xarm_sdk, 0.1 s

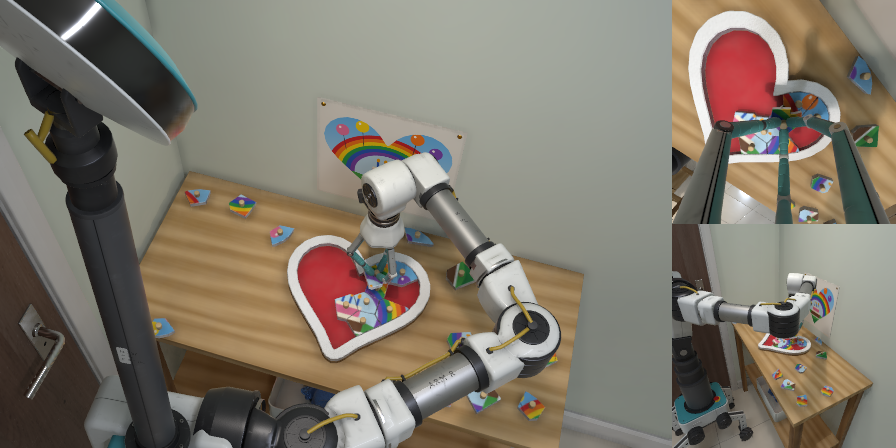R 542 -255 74, 0 -1 -100, 13 -99 1, 8, tips 0 -11 198, 9 5 199, -8 4 199. Base. Camera -310 -299 1472, 56 9 -82, 19 -98 2
arm.set_servo_cartesian([541.9, -255.0, 73.9, 179.6, 0.0, 7.6])
arm.set_gripper_position(36)
arm.move_thumb(0.0, -11.4, 198.3)
arm.move_index(8.8, 5.1, 198.7)
arm.move_middle(-7.7, 4.2, 198.6)
base.move(0.0, 0.0, 0.0)

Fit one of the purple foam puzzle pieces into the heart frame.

arm.set_servo_cartesian([540.7, -218.9, 68.9, 179.9, -0.1, 9.5])
arm.set_gripper_position(0)
arm.move_thumb(0.0, -3.9, 195.9)
arm.move_index(-1.8, -1.2, 194.7)
arm.move_middle(2.4, -1.6, 194.7)
base.move(0.0, -0.1, 0.0)
